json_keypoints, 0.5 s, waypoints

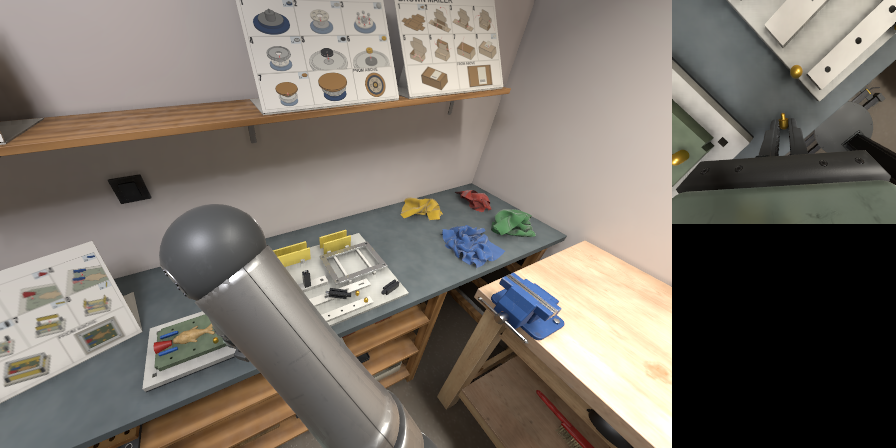R 444 153 874, 16 -12 -98, -62 -78 0, 12. Base. Camera 12 114 1605, 73 -33 -60, -41 -91 0
{"arm": {"points": [424.0, 167.9, 991.9, 453.7, 165.6, 874.5, 433.5, 140.2, 874.3]}, "base": [0.0, 0.0, 0.000]}

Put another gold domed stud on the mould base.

{"arm": {"points": [436.4, 171.9, 1020.6, 449.1, 175.6, 900.9, 440.7, 157.3, 901.1]}, "base": [0.0, 0.1, 0.000]}
